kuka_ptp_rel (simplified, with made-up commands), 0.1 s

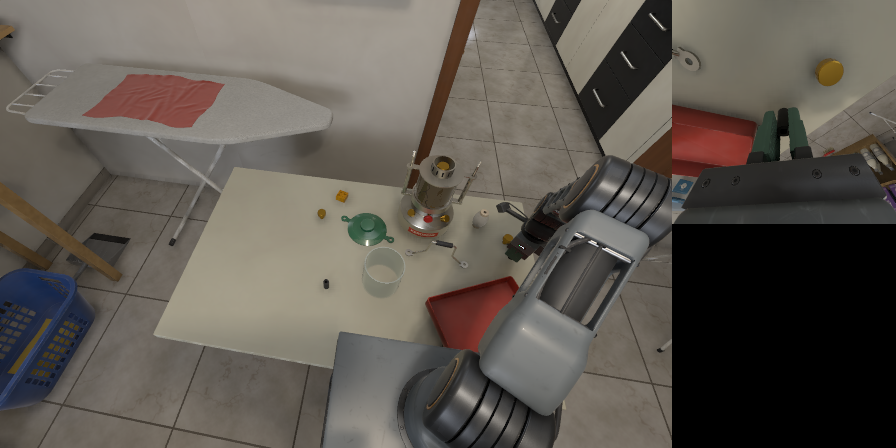R joints 30 57 88 0 35 -80, 498 -250 58, 0 1 -100, 76 -65 -1, 14. Torso joints 576. Base. Camera 11 177 813, 56 8 -83, 15 -99 0

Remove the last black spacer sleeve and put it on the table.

PTP_REL {A1 0.00, A2 1.09, A3 -0.55, A4 0.17, A5 -0.40, A6 -0.61}
GRIP(0.3)
